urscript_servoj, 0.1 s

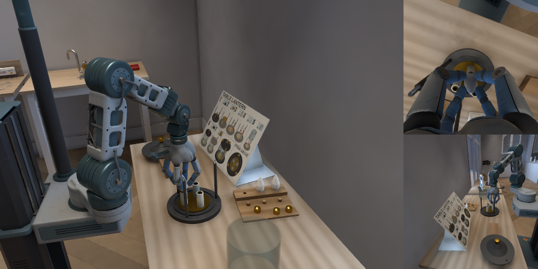R joints 61 -103 7 127 0 45 -27, 362 53 120, 0 0 -100, 36 93 0, 33, tips 0 -26 158, 26 0 158, 0 26 157, -26 0 158. Torso joints 591. Base. Camera 307 -974 785, 12 90 -43, 99 -15 -5
servoj([1.0673, -1.7948, 0.1273, 2.2248, -0.0028, 0.7876, -0.4684])
rq_move(202)
set_thumb([0.000, -0.026, 0.158])
set_index([0.026, 0.000, 0.158])
set_middle([0.000, 0.026, 0.157])
set_ring([-0.026, 0.000, 0.158])
set_torso([0.591])
set_base([0.000, 0.000, 0.0000])

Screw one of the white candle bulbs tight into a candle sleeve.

servoj([1.0275, -1.7585, 0.1050, 2.2498, -0.0039, 0.7861, -0.9525])
set_index([0.027, 0.000, 0.158])
set_ring([-0.026, 0.000, 0.157])
set_base([0.000, 0.000, 0.0001])
